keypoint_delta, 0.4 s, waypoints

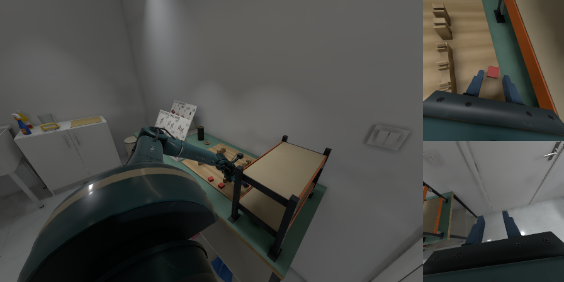R 488 124 -194, 58 65 49, 66 -2 -75, 40. L 166 524 563, 60 77 22, 34 0 -94, 42. Base. Head 61 27. Camera 573, 0 45 89, 100 0 0

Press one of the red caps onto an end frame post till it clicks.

R500500500 L516521506500499501500499501 B500500500
